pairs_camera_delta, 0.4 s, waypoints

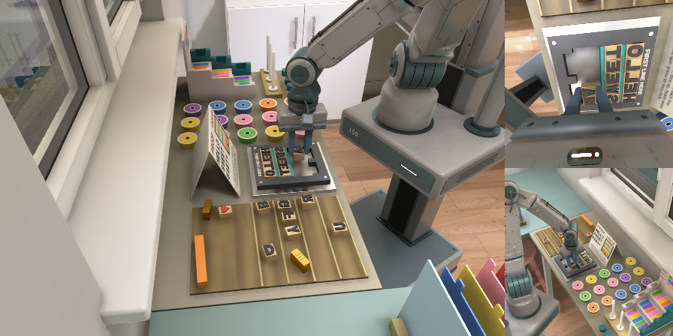R 117 -47 956, 2 76 65, -99 8 -6, 27. Base. Camera 633, -2 -76 -65

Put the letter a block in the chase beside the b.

position x=+0 y=+5 z=+8 rotation rx=+0.0 ry=-0.2 rz=-0.1 grip=+15
